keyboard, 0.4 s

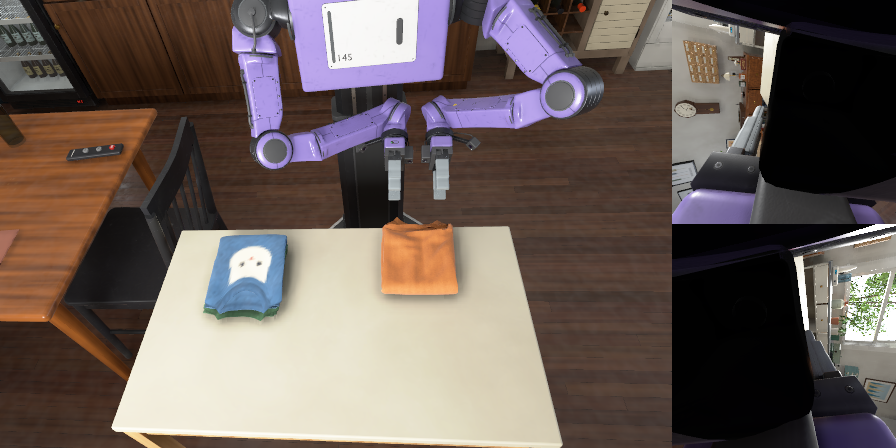R 72 797 772, -7 39 -92, -3 -92 -39, 55. L 184 797 764, -7 39 -92, 3 92 39, 55. Base. Camera 894, -7 76 64, 100 9 0

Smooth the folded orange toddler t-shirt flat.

R> a3 f3 s34 i11 l1 L> a3 f4 s34 i11 l1
